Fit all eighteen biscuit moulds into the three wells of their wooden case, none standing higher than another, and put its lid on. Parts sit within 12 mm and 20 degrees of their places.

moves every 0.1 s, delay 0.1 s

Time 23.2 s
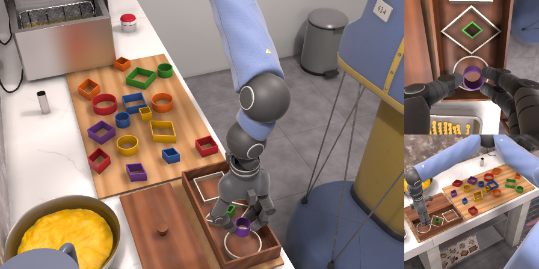C543 R521717411503600502596496528028t500475677i515525678m485525678e507593512

R501511499
hold
R501501501500500500500
R501499500
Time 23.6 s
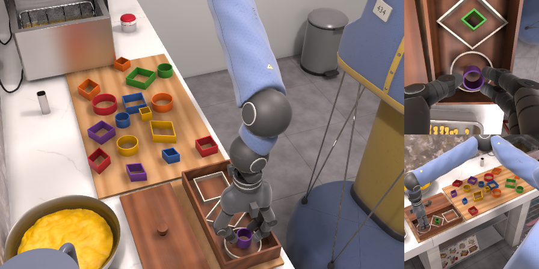C543 R522722410502600502596497529028t500475677i515525678m485525678e507597510

hold
hold
R501502500
R500505500
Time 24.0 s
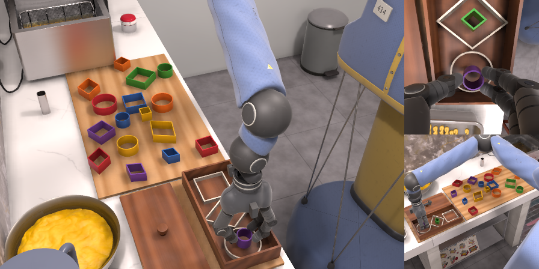C543 R522722410502600502596497529028t500475677i515525678m485525678e507598510

R500507500499500499500
R501507500e499504500
R501505501e500505498
R502502500e501504497
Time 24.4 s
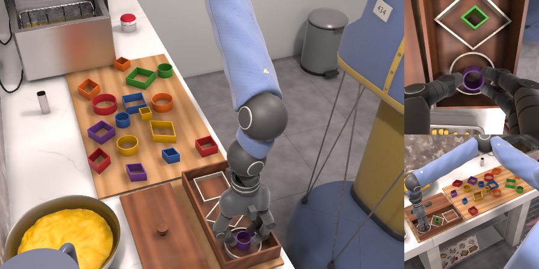C543 R522725410503600501596496529028t500475677i515525678m485525678e507599510

R501501500
hold
hold
hold
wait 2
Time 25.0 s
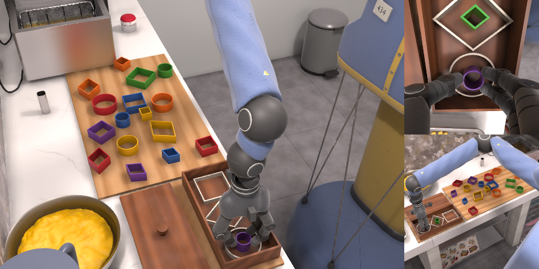C543 R522726410503600501596496529028t500475677i515525678m485525678e507599510

R501500500
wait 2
Rt500503499i500497499
Rt500501500i500499500m500499500
Rt500499500i500501500m500501500
Rt500498500i500502500m500502500
Rt500497500i500504500m500504500
Rt500497500
Ri500502500m500502500
hold
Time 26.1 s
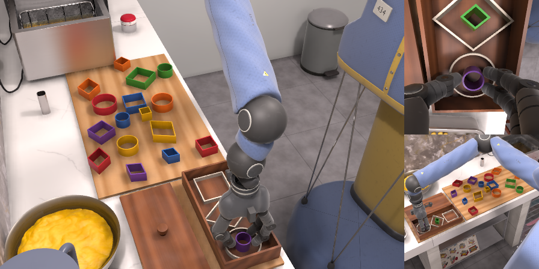C543 R522727410503600501596496529035t500471677i515529678m485529679e507600510

Rm500499500
Ri500499500
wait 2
R501494499t500493500i500506500m500506500
R501487500
R498479505500499500500
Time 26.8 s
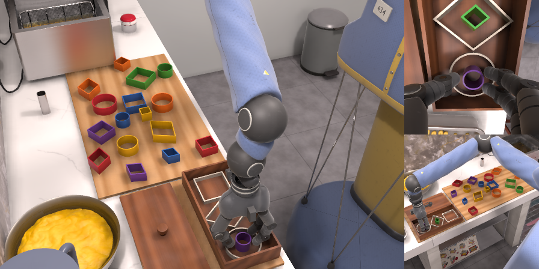C543 R522725410503600501596497529042t500467677i515531678m485531679e507599510

R494475513500498500500
R485480527500497500500
R477488539501496500500
R473496545501495499500e480491539
